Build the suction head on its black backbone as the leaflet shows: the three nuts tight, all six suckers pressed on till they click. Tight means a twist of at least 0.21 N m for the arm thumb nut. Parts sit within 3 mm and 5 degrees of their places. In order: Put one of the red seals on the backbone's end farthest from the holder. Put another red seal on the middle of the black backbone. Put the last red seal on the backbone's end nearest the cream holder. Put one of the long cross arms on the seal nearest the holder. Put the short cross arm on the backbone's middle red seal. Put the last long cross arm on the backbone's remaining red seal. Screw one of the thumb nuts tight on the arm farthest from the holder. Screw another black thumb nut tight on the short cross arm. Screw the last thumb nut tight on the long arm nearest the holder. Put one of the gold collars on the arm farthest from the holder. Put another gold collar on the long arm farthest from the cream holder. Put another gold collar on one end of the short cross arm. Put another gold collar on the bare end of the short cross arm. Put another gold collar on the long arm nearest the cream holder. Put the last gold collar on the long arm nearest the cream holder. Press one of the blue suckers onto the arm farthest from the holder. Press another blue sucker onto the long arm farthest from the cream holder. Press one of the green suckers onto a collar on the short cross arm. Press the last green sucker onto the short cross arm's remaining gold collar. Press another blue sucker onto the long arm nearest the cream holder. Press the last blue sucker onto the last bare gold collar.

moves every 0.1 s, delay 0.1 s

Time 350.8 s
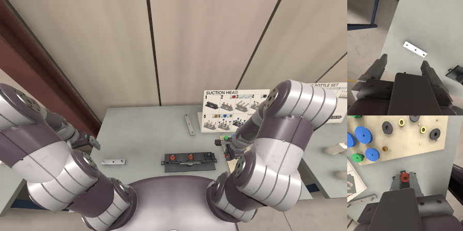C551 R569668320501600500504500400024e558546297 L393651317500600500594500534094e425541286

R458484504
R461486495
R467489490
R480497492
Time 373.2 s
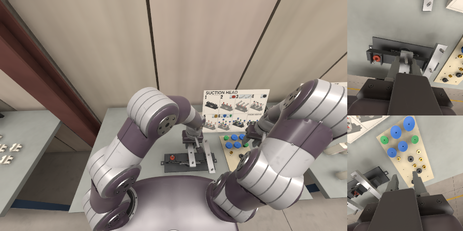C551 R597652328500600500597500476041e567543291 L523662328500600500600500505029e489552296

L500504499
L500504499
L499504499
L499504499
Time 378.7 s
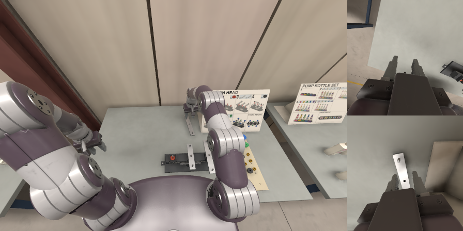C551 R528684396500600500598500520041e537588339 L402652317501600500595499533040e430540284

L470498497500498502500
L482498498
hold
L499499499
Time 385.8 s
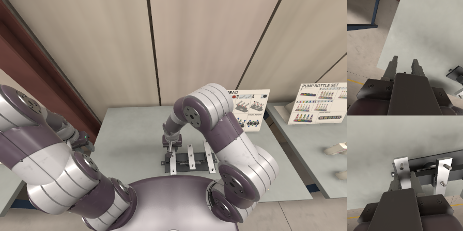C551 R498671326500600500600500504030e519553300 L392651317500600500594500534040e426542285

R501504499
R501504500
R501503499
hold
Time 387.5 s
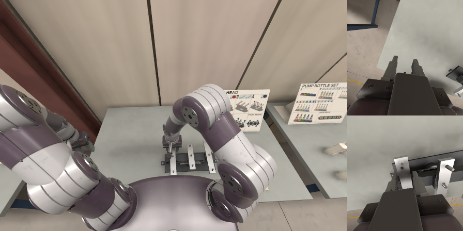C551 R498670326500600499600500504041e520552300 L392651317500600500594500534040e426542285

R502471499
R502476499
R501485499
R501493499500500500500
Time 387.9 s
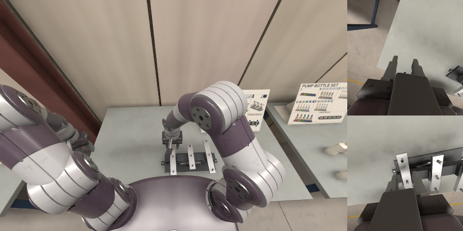C551 R498660326500600500600500504041e524546295 L392651317500600500594500534040e426542285

hold
hold
hold
B493498500
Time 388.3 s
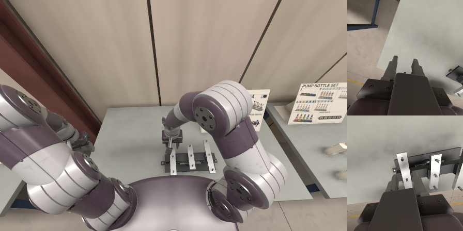C551 R498659326500600500600500504041e524546294 L392651317500600500594500534040e426542285

B479494499
B466489499
B458487499
B458487499
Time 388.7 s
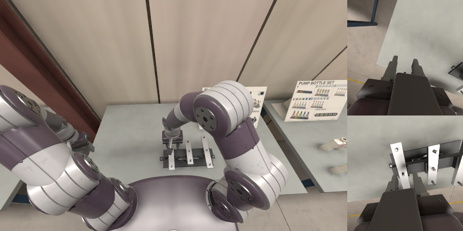C551 R498659325500600500600500504041e525546293 L393651316500600500594500534040e427541284

B467490499
B482495499
hold
hold
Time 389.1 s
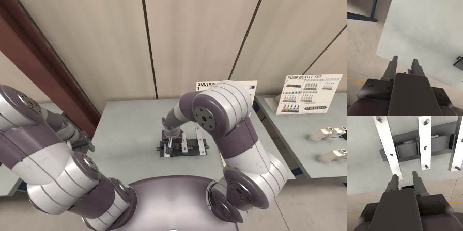C551 R498659327500600500600500504041e524546295 L392651318500600500594500534040e426542286

hold
hold
hold
hold
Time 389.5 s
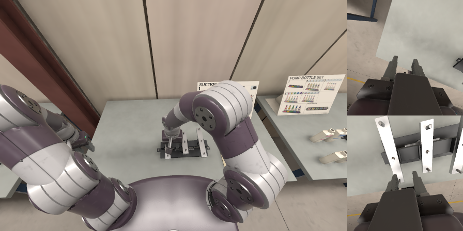C551 R498659326500600500600500504041e524546294 L392651317500600500594500534040e426542285

hold
hold
hold
R507500498500497500500
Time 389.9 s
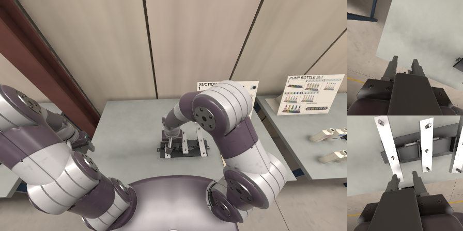C551 R498659326500600500600500504041e524546294 L392651317500600500594500534040e426542285

R515500497500492500500
R526501497500485500500
R537501496500479500500
R546502495500475500500
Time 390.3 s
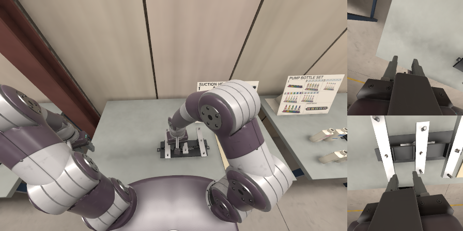C551 R508660325500600500597500525041e529545293 L392651317500600500594500534040e426542285

R550503495500472500500
R552503495500471500500
R552503495500470499500
R552502495501470499500
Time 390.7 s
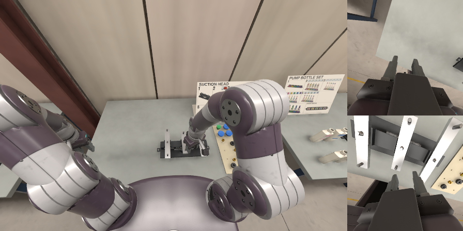C551 R532661324499600500574501567041e539543292 L392651317500600500594500534040e426542285

R552503494501471499500
R552506494500471499500
R551509495500471499500
R549514494500472498500
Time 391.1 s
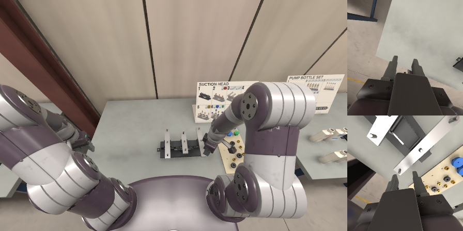C551 R551664322498600500544501590041e550544293 L392651317500600500594500534040e426542285

R547519493501473498500
R546522490501474498500
R545522486500474499497
R545522485500473499500
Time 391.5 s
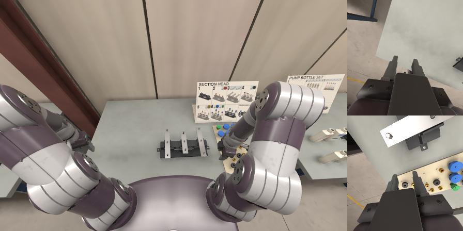C551 R571673319498600500506500600038e563550298 L392651317500600500594500534040e426542285

R544522484500474498500
R539522485501476498500
R531521488501480499500
R519517492500488499500
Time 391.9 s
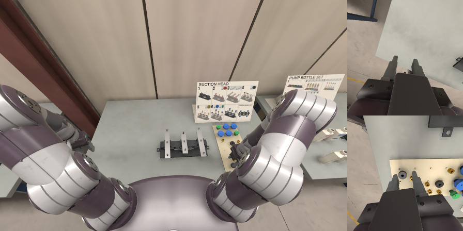C551 R587682313498600500471499596038e577558300 L392651317500600500594500534040e425542285

R508513496
R502507498
hold
hold
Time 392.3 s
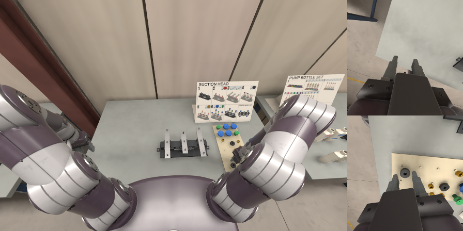C551 R589686312499600500468500595038e580561301 L392651317500600500594500534040e426542285

R499505499500500499500
R498511499e500510503 Le500499500
R499513500e501513503
R500511500e501511502 Le501500499
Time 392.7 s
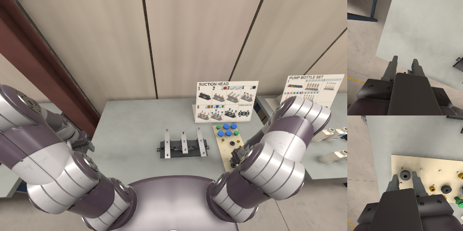C551 R589690312500600500468500595038e580564302 L392651317500600500594500534040e426542285

R500507499
hold
hold
R500499499501500500483
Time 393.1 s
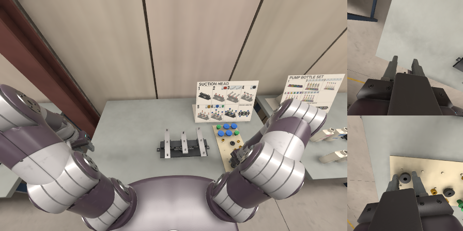C551 R588691312500600500468500595038e580566302 L392650317500600500594500534040e426541285

hold
R500499499500500500500
hold
hold
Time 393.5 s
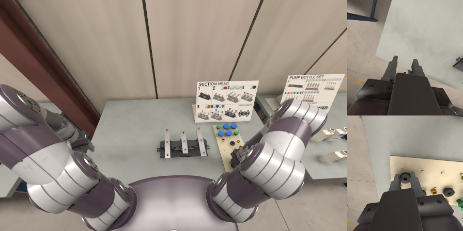C551 R589691312500600500468500595028e580566302 L392650317500600500594500534040e426541285

R500500500500500500490
hold
hold
R500493499
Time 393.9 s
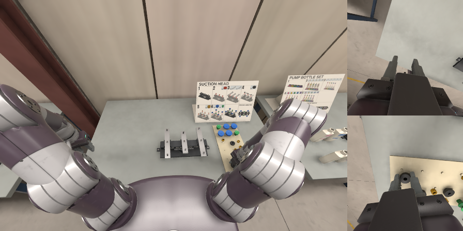C551 R589691312500600500468500595028e581566302 L392651317500600500594500534040e426541285

R498485500
R490478503500496500500
R481474507500491500500
R470474511500486500500
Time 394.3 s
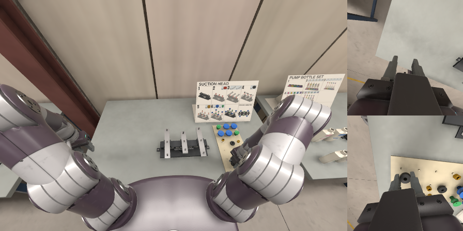C551 R584683314501600500462500592028e574558300 L392650317500600500594500534040e426541285

R461477514500482501500
R458479515500481501500
R458479515499481501500
R458479516500481501500
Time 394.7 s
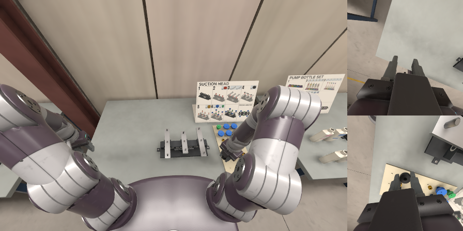C551 R567673320502600500439501579028e559551298 L392651317500600500594500534040e426541285

R458479516500481502500
R458479515500481502500
R457480515500481502500
R457483514499481502500
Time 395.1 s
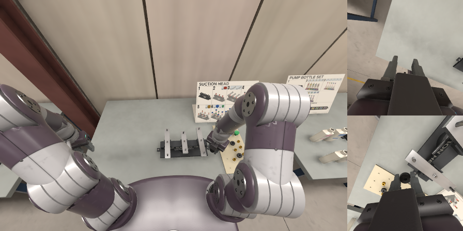C551 R549665327502600501419501559028e548545295 L392651317500600500594500534040e426541285

R457486513499481502500
R457490511500481502500
R457494509500481501500
R456497508500481501500
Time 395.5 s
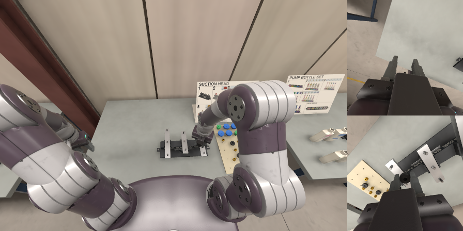C551 R531660331502600500406502534028e539545295 L392651317500600500594500534040e426541285

R456498508500481502500
R456498507500481502500
R456499507500481501500
R456499507500481501500
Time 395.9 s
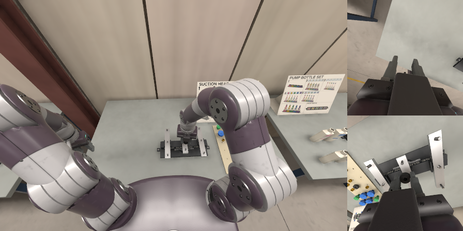C551 R512659334502600500400502506028e530547297 L392651317500600500594500534040e426541285

R456499507500481502500
R457499507500481502500
R461500506500483501500
R475505504500489501500
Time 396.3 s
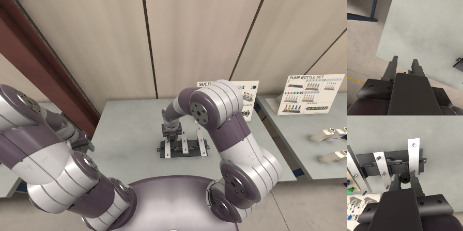C551 R493659337501600500402501479028e521550300 L392651317500600500594500534040e426541285

R488508502500495501500
R497505500500498501500
R500501499
hold
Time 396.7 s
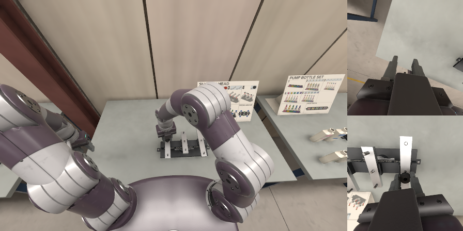C551 R490662338501600500403501474028e519552302 L392651317500600500594500534040e426541285

hold
hold
R501501499500500501500
R502503499
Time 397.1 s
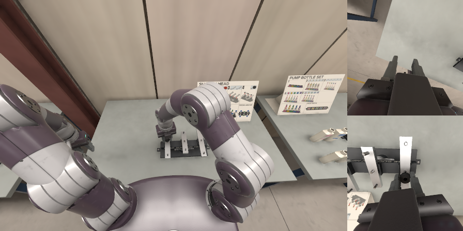C551 R490662338500600500403500474028e519553302 L392651317500600500594500534040e426541285

R502504499
R501504499499500501500
R501504499
R501504499500500500500
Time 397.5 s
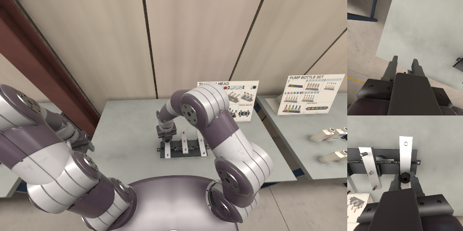C551 R490664338499600499403499474028e518554303 L392651317500600500594500534040e426541285

R501504499
R501504499
R501505499
R501504499
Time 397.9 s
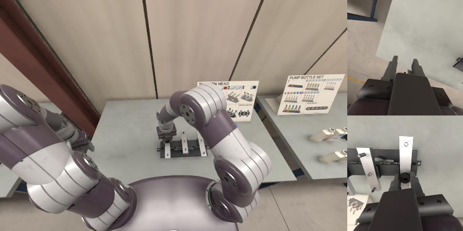C551 R490666338499600499403499474028e517555304 L392651317500600500594500534040e426541285

hold
hold
R501500500500523500500
R501500500500545500500
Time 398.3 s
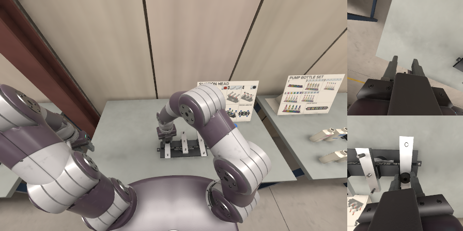C551 R490667338499600499401499487028e517555304 L392651317500600500594500534040e426541285

R501500500500554500500
R500500500500555500500
R500500500500554499500
R500500500500554499500
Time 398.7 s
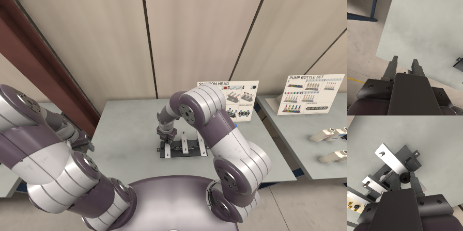C551 R490667338499600500422500563028e517555304 L392651317500600500594500534040e426541285

R500500500500554500500
R500500500499555500500
R500500500499555500500
R500500500499554499500
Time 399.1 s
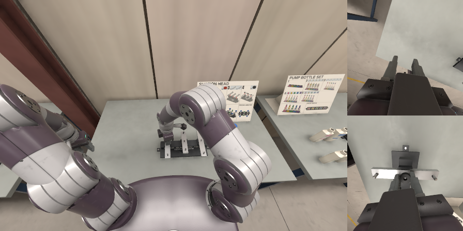C551 R490667338499600500492500600028e517555304 L392651317500600500594500534040e426541285

R500500500499554499500
R500500500500555500500
R500500500500555500500
R500500500500554500500
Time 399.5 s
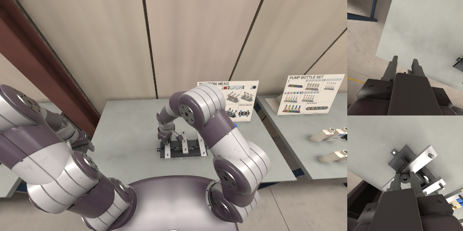C551 R490667338500600499567501574028e517555304 L392651317500600500594500534040e426541285

R500500500500554500500
R500500500500555500500
R500500500500555500500
R500500500500554500500
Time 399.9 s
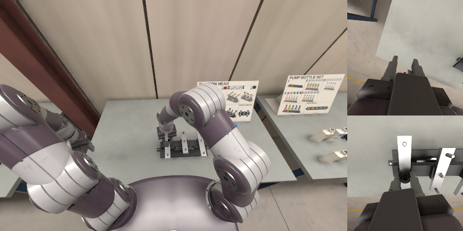C551 R490667338499600500600501502028e517555304 L392651317500600500594500534040e426541285

R500500500500554499500
R501500500500555499500
R501500500500555499500
R501500500500554500500
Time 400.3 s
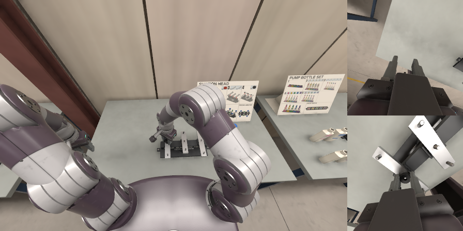C551 R490667338499600500570500428028e517555304 L392651317500600500594500534040e426541285

R501500500499554500500
R501500500499554500500
R501500500499554499500
R501500500499554499500
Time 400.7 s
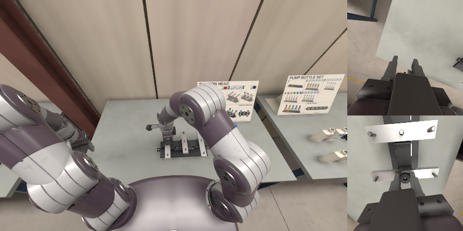C551 R490667338499600500497500400028e517555304 L392651317500600500594500534040e426541285

R501500500500555500500
R501500500500551500515
R501500500500532500509
R501500499500508500500
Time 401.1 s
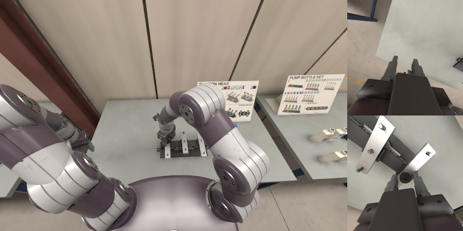C551 R490667338499600499434499425041e517555304 L392651317500600500594500534040e426541285

R501499499500478500500
R501499499500455500500
R501499499500446501500
R501499499500444501500
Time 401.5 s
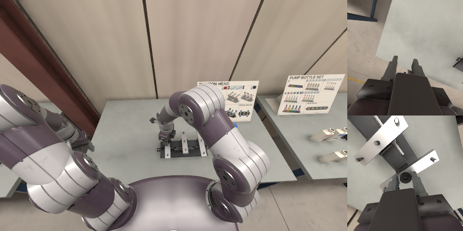C551 R490667338499600499492499400037e517555304 L392651317500600500594500534040e426541285

R501499499500444501500
R501499499500444501500
R501499499500444501500
R501500499500444500500
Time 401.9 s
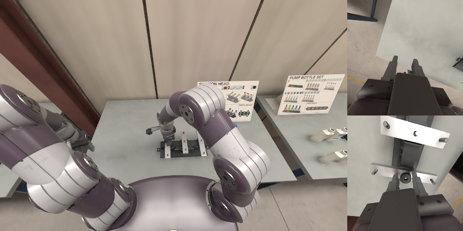C551 R490667338499600499561500421037e517555304 L392651317500600500594500534040e426541285

R501500499501445500500
R501499499500445501500
R501499499500444501500
R501499499500444501500
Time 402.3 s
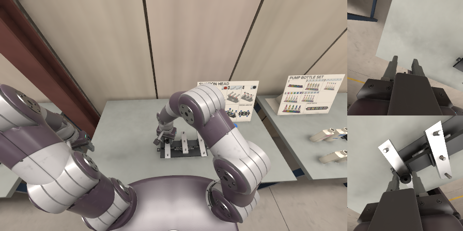C551 R490667338499600499600501491037e517555304 L392651317500600500594500534040e426541285

R501499499500444500500
R501499499500444500500
R501500499500444501500
R501500499500444501500
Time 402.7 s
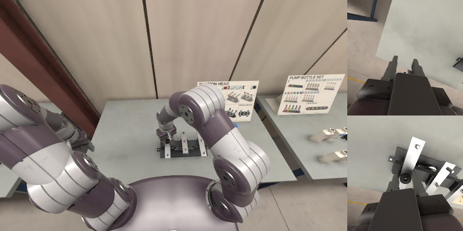C551 R490667338499600499573501568037e517555304 L392651317500600500594500534040e426541285

R502499499501444501500
R501499499501445500500
R501499499500445500500
R501499499500444500500
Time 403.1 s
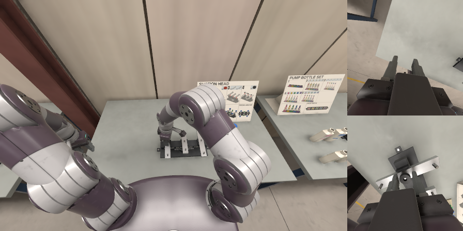C551 R490667338500600499488501599037e517555304 L392651317500600500594500534040e426541285

R501499499500444501500
R501499499500445501500
R502499499501445501500
R502499499501444501500
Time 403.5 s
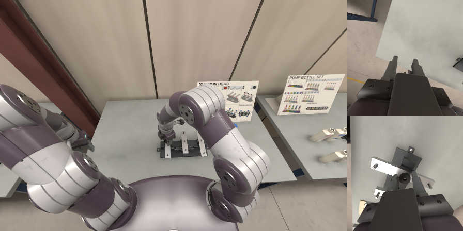C551 R490667338499600499425500566037e517555304 L392651317500600500594500534040e426541285

R501499499500444500500
R500499500500444500500
R501500499500444501500
R501500499500448501500
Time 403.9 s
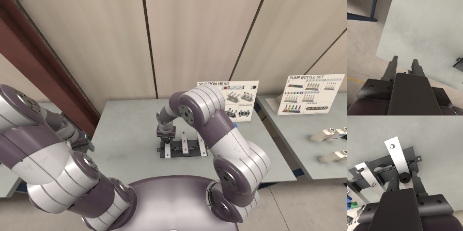C551 R490667338500600499401500488037e517555304 L392651317500600500594500534040e426541285

R502499499500468501500
R501499499500488500500
hold
R501499499500501500479
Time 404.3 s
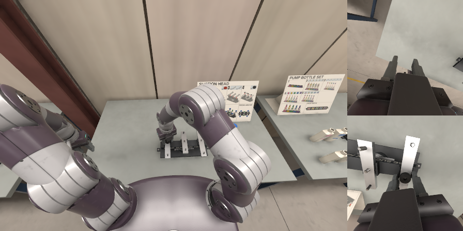C551 R490667338500600499408499460037e517556304 L392651317500600500594500534040e426541285

hold
hold
hold
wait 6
R501499498501523500500
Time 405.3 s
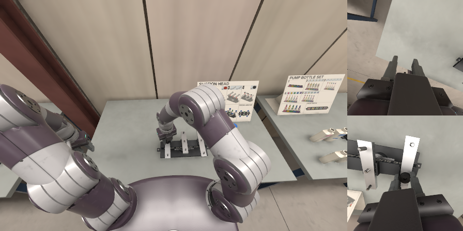C551 R490667338500600499408499460029e517555304 L392651317500600500594500534040e426541285

R501499498501546500500
R501499498500555500500
R501499498500556500500
R501499498500557500500
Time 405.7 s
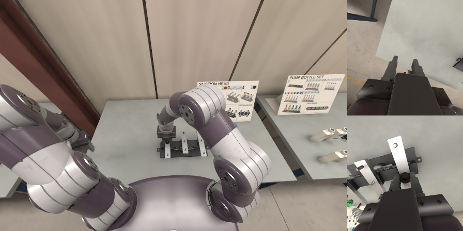C551 R490667338499600500403499523029e517555304 L392651317500600500594500534040e426541285

R501499498499557499500
R501499498499556499500
R500499499500556499500
R500499499499556499500
